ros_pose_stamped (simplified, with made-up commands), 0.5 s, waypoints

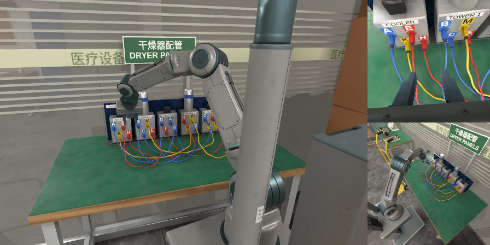R 680 205 167, 51 -7 -86, -15 -99 -1, 38. Camera -305 373 535, 85 -38 -36, -41 -91 1
pose: {position: {x: 0.6802, y: 0.2052, z: 0.1671}, orientation: {x: 0.961, y: -0.074, z: 0.265, w: 0.017}}
gripper: {position: 0.0375}

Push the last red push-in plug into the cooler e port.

pose: {position: {x: 0.5682, y: 0.1289, z: 0.2385}, orientation: {x: 0.941, y: -0.113, z: 0.318, w: 0.035}}
gripper: {position: 0.1100}
